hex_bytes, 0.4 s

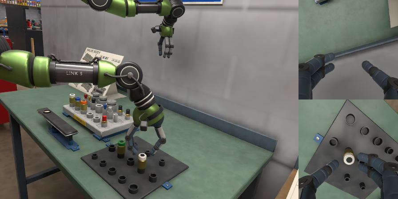R 15 358 582, -3 100 1, -100 -3 7, 36, tips 0 -27 145, 12 26 146, -12 26 146. L 87 128 1149, 0 100 0, -39 0 92, 53, tips 0 36 146, 12 -34 147, -12 -34 147. Base. Camera 440, 3 32 95, 100 -9 0

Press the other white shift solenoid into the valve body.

7F17F78E07F681D801B6E800800800800800800800800800800800800800800800934800800800800800800800800800800800800
